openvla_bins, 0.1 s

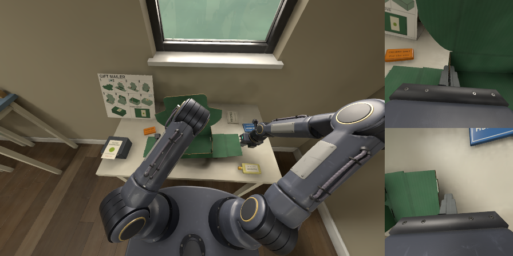R 304 102 806, -18 42 89, 98 12 14, 0. L -136 54 804, 12 -44 89, 99 -3 -15, 2. Base. Head 3 54. Camera 750, 0 -59 -81

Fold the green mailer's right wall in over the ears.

126 128 128 128 119 133 1 128 128 128 128 128 128 1 128 128 128 128 128
